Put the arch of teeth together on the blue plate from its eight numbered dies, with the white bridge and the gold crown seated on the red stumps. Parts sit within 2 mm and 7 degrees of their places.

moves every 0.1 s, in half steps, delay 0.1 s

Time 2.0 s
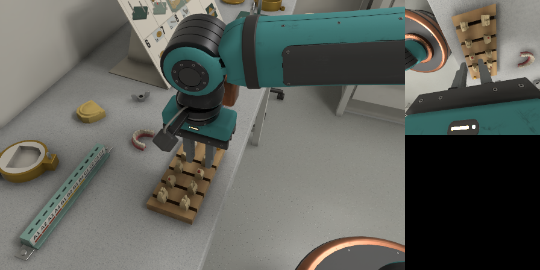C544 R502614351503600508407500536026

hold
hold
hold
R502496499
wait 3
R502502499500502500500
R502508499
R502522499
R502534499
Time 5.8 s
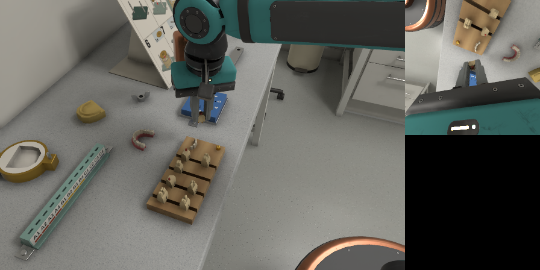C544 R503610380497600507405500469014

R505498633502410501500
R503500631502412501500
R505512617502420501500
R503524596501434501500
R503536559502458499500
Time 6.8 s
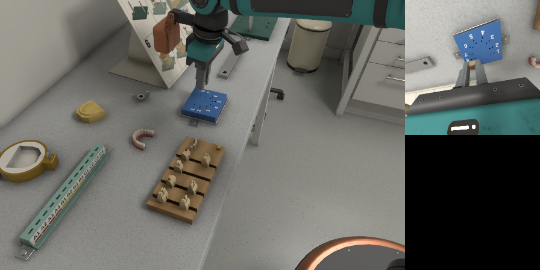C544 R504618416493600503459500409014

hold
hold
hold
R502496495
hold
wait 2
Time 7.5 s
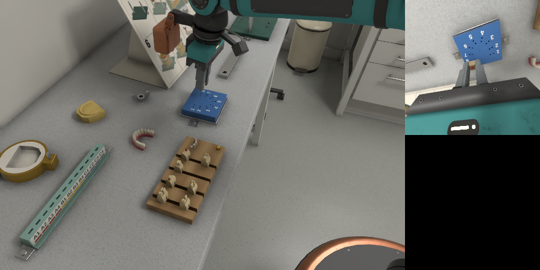C544 R504618416493600503458500409014

hold
R500500500
R500504500
R500508500
R499510498
R501510497
R501510497
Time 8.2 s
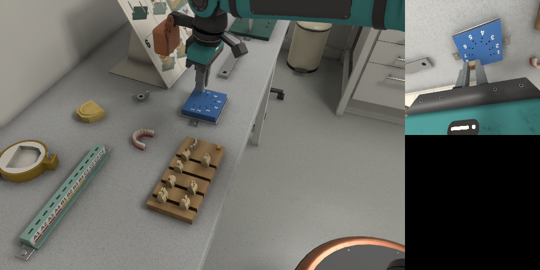C544 R503619416493600503458500409014

R501510497
R502510499
R501510497
R501508497
R501506497
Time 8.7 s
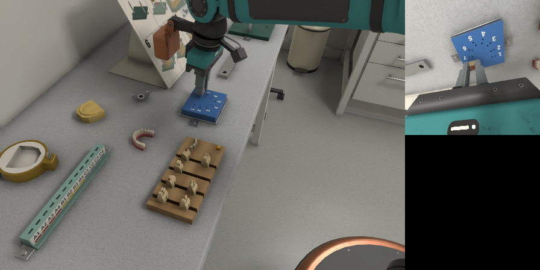C544 R503622416493600503458500409014

hold
hold
R501498497
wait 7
R501498497500500500510
R501498497500500500507
hold
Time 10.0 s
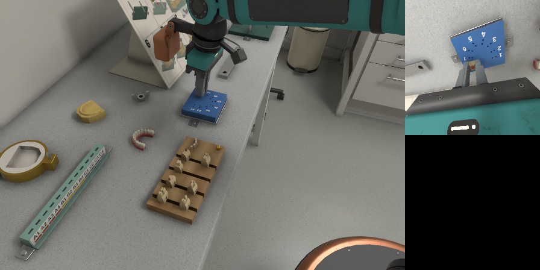C544 R503623416493600504458500409017

hold
R502496499
R502486499
R502472499
R498452486500506500500
R493434466500518500505
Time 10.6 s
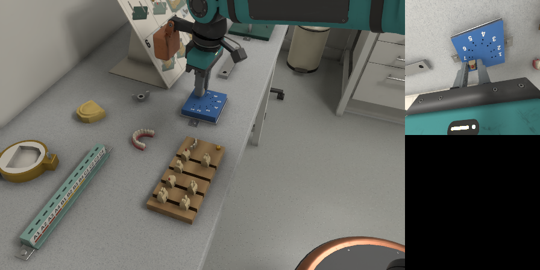C544 R503621416493600503458500409021

R485438430499538498500
R478458393499558498500
R472480366496572498500
R469492354496578498500
R469498352495580497500
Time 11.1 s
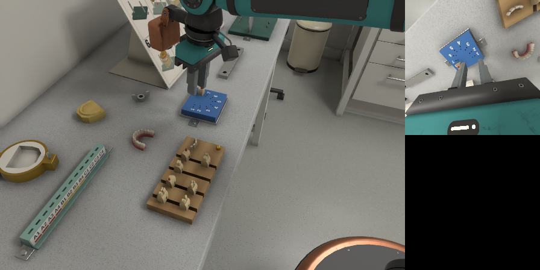C544 R500612401495600505434500425026

R467500352496580496500
R468500352494580498500
R467500350494580499500
R469500352494582500500
R468502351494582500500
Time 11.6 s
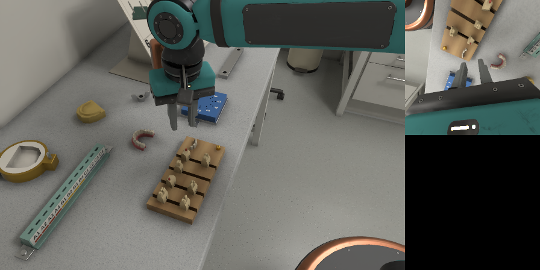C544 R493612370499600504403500474026

R470504358494578499500
R470506369494570500500
R478514398496554500500
R484524432496536501500
R493524462496520501500
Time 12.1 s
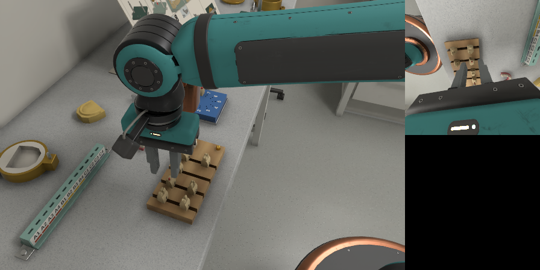C544 R486613341500600501404500528026

hold
hold
hold
hold
hold
R501498502
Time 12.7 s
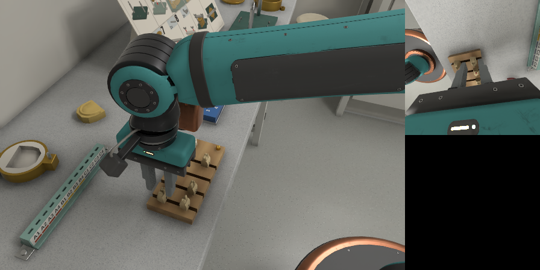C544 R485616337500600499407500536026

hold
hold
R503498501
R503498501
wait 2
R502512499
R502528499
R502538499
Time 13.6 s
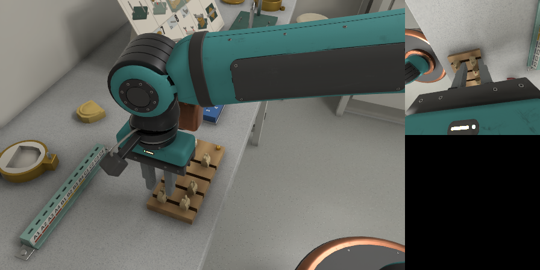C544 R485617337500600499407500536026

R502536499
R502526499
R500516500
hold
hold
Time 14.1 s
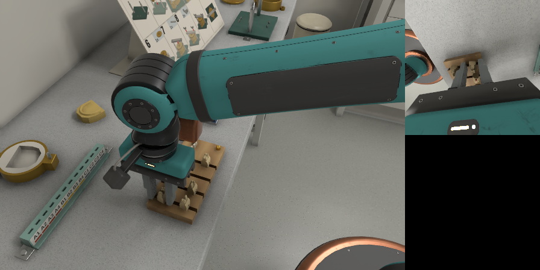C544 R485624337500600499407500536026

hold
R503498501502500499483
hold
hold
hold
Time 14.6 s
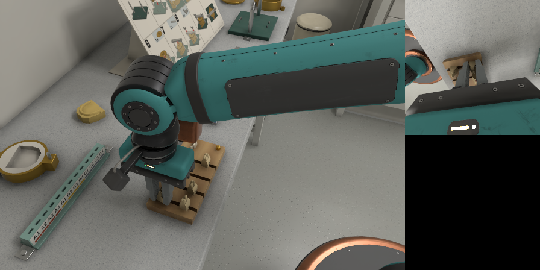C544 R485624337500600500407500536015

hold
R502498499500500500494
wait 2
R502482499
R503464501
R504432505501498502500
R508416516499492503500
R518426553498472501500
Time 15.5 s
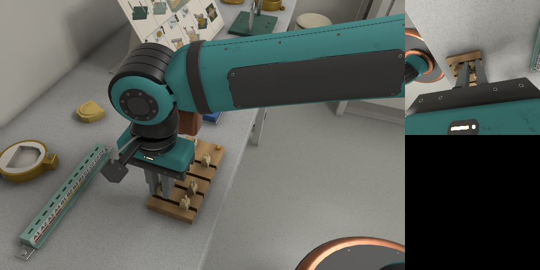C544 R485618338500600500407500536015

R530452593500450500500
R537480625500432500500
R541490636502426500500
R544496637502424500500
R545498639502424500500
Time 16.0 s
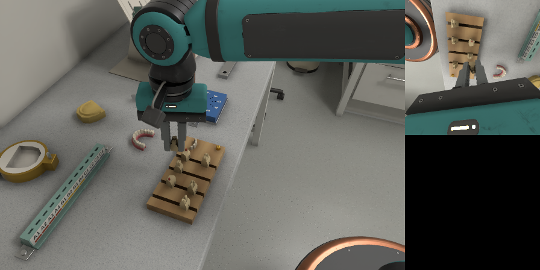C544 R491609358500600499400500496015

R545500641502424500500
R544498640502424500500
R544500641502424501500
R544500639502424501500
R542502640502424501500
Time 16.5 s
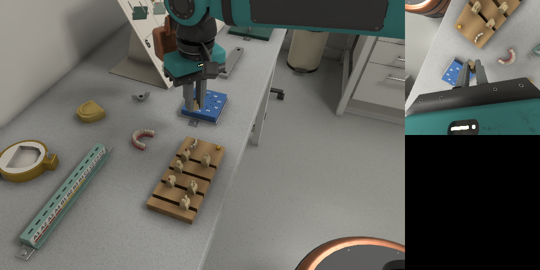C544 R500609388500600499417499444015

R541506634503426500500
R536520612503436500500
R528538586502452499500
R518550548502472499500
R508548521
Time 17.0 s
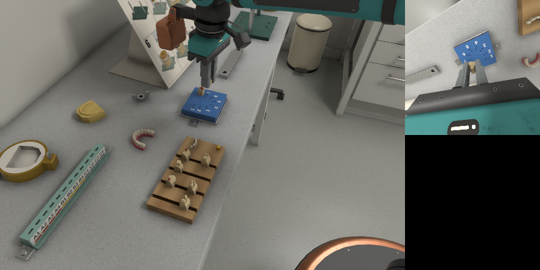C544 R508614412500600499452500413015

R504532503
hold
hold
R501498497
hold
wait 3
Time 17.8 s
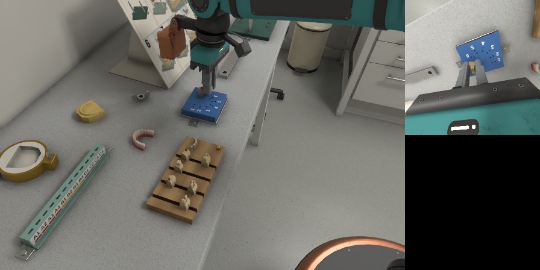C544 R508619414500600500454500411015

R500496496
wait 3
R502498499
hold
hold
R498500501
R498502501
R498506501
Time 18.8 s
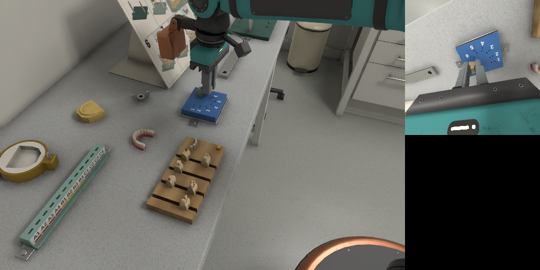C544 R508619414500600500454500411015

R500508500
R502510499
R502510499
R502510499
R502508499
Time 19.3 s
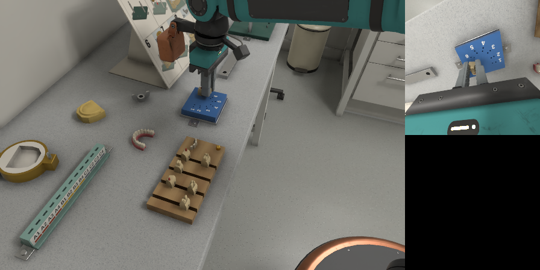C544 R508622414500600500454500411015

R501508497
R501506497
hold
R502498499
hold
hold
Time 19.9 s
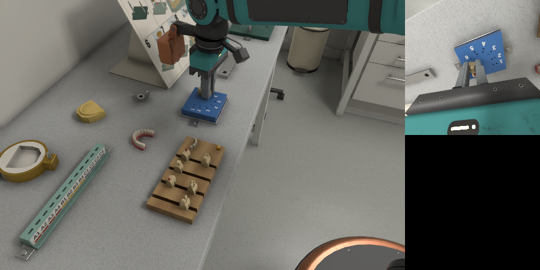C544 R508623414500600500454500411015

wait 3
R502498499500500500510
R502498499500500500507
hold
hold
R501490497
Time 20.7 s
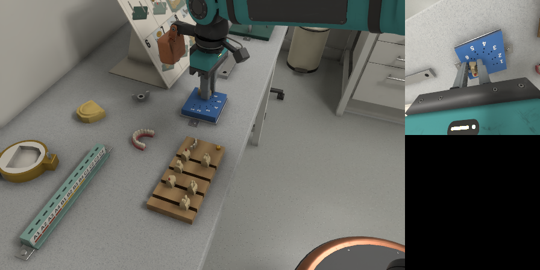C544 R508623414500600500454500411022

R501474497
R499456489500504500500
R498438474501514502500
R494442445500530500505
R490460407500552500500
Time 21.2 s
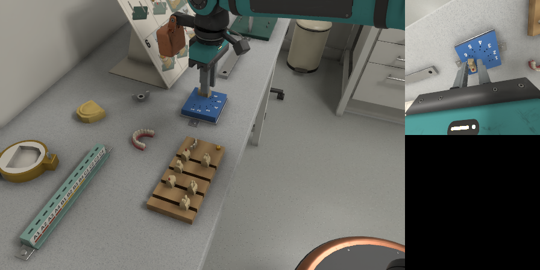C544 R507616412500600500450500413022

R486482380500568500500
R484494364500576500500
R485498360500578500500
R485500361500578500500
R486500360499580502500
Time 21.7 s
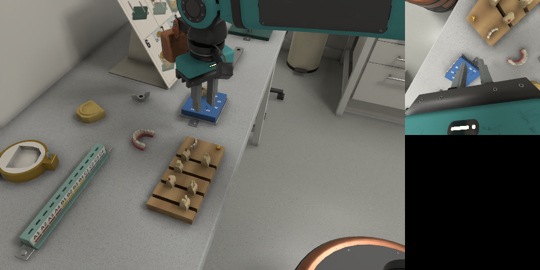C544 R504613387500600500415500447027

R485500360499580502500
R485500360497580501500
R483500361498578499500
R484500368498576500500
R485500380498570500500
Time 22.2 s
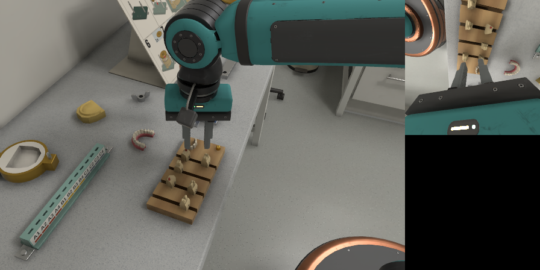C544 R501613358500600501400500503027

R490506403498556500500
R493516432498538500500
R497520461498522501500
R499514484
hold
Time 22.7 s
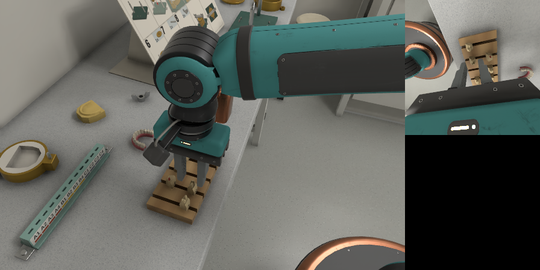C544 R499616341500600500407500536027

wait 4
R503498501
hold
hold
hold
R502514499
